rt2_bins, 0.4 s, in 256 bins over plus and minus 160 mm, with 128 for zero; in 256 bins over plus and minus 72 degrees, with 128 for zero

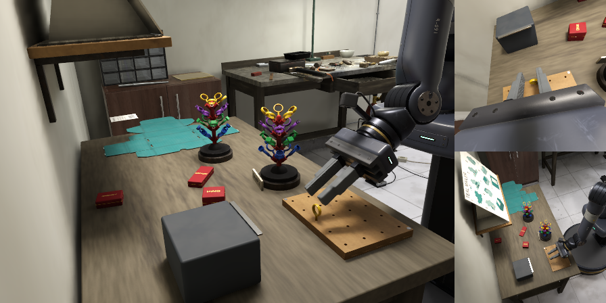R 557 157 869, 83 -8 -56, -10 -100 0, 27. Base. Camera 918 552 1151, -41 -84 -36, -89 46 -6

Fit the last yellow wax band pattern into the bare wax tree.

0 128 128 123 128 128 128 192 128 128 128
